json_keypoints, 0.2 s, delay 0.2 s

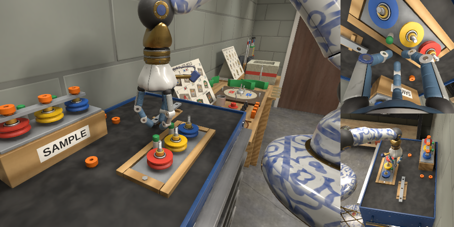R 483 192 71, 0 0 -100, -13 99 0, 24, tips 0 -21 146, 17 10 146, -17 10 146. Base. Camera 234 569 295, 45 -79 -41, -87 -50 1
{"arm": {"points": [483.9, 192.5, 191.0, 486.2, 170.6, 71.1, 480.7, 213.9, 71.0], "thumb": [0.0, -20.6, 146.2], "index": [16.5, 9.6, 146.1], "middle": [-17.2, 9.6, 146.3]}, "base": [0.0, 0.0, 0.000]}

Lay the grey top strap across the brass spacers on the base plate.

{"arm": {"points": [519.2, 115.4, 187.1, 504.3, 95.7, 67.2, 533.1, 135.7, 67.1], "thumb": [0.0, -22.6, 146.2], "index": [19.9, 11.2, 146.3], "middle": [-20.0, 11.2, 146.7]}, "base": [0.0, 0.2, 0.000]}
